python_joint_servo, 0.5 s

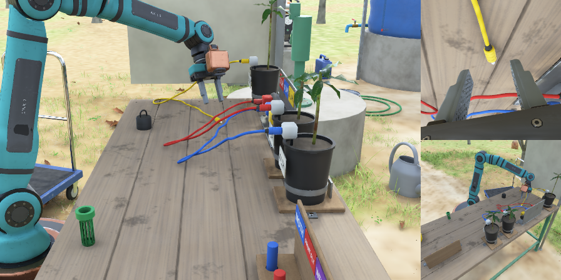R joints -35 9 102 -30 76 109, 657 284 71, 22 -44 -87, 90 43 0, 45. Camera 613 -1231 495, 2 94 -35, 100 -2 -1
arm.servo_j([-0.610, 0.155, 1.777, -0.526, 1.331, 1.897])
arm.gripper.move(0.045)

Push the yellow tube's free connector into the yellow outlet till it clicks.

arm.servo_j([-0.568, 0.175, 1.840, -0.544, 1.245, 1.914])
arm.gripper.move(0.032)
